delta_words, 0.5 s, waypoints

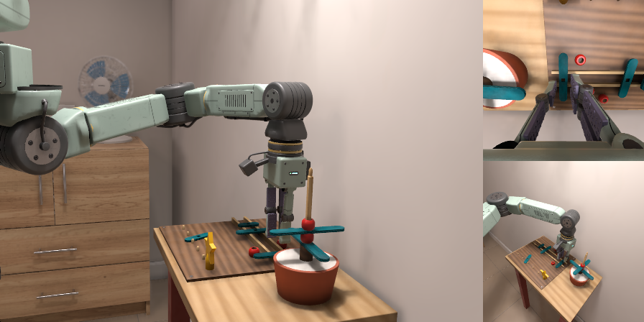R 83 292 872, 0 100 1, -32 -1 95, 25. Base. Camera 353, 0 18 98, 100 -3 0

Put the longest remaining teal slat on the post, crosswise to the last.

R down 29 tipnear 1 open 4 B500500500
